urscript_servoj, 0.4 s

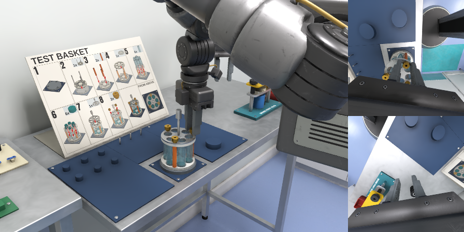R joints 123 34 -125 124 -63 14 -135, 449 -252 146, 0 0 -100, 76 65 0, 31. L joints 115 -1 -118 118 -53 10 -90, 393 29 91, -1 0 -100, -89 45 1, 24. Torso joints 776. Base. Camera -13 726 492, 51 -76 -42, -83 -56 1
servoj([2.1458, 0.5919, -2.1800, 2.1601, -1.0987, 0.2463, -2.3619]) # right
rq_move(183) # right
servoj([2.0060, -0.0222, -2.0671, 2.0675, -0.9318, 0.1669, -1.5729]) # left
rq_move(200) # left
set_torso([0.776])
set_base([0.000, 0.000, 0.0000])

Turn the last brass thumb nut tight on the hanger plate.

servoj([2.1456, 0.5925, -2.1804, 2.1609, -1.0985, 0.2457, -2.3618]) # right
servoj([1.9655, 0.0005, -2.0137, 2.0680, -0.9990, 0.1519, -0.6389]) # left
set_base([0.000, 0.000, -0.0001])
